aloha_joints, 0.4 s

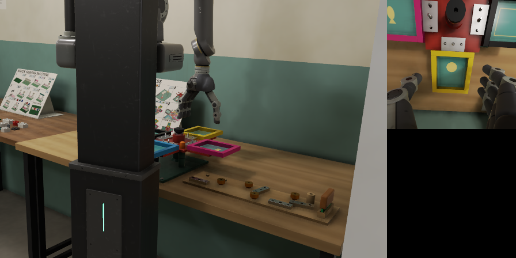R joints 13 43 5 125 -20 15 -73, 474 -58 966, 0 0 -100, 24 97 0, 137, tips 0 -81 176, 30 79 178, 0 79 178, -30 79 178. Torso joints 974. Base. Camera -1007 -534 1267, 92 31 -22, 33 -94 5
[0.226, 0.747, 0.093, 2.174, -0.350, 0.262, -1.272, 0.90, 0.000, -0.081, 0.176, 0.030, 0.079, 0.178, 0.000, 0.079, 0.178, -0.030, 0.079, 0.178, 0.974, 0.000, 0.000, 0.000]

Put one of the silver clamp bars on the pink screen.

[0.235, 0.730, 0.103, 2.176, -0.354, 0.286, -1.282, 0.90, 0.000, -0.080, 0.176, 0.030, 0.079, 0.178, 0.000, 0.078, 0.178, -0.030, 0.078, 0.178, 0.974, 0.000, 0.000, 0.000]
